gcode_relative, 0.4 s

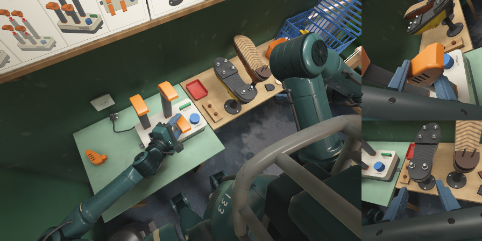R 329 -374 258, 68 34 -65, 44 -90 -1, 52. L 411 20 202, 51 -81 -30, -55 -4 -83, 43. Base. Camera 169 149 797, 37 -21 -90, -45 -89 2

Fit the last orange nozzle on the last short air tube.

T2 G91 G1 X0.0 Y0.0 Z0.0 A-0.1 B0.3 C0.0 S63.2
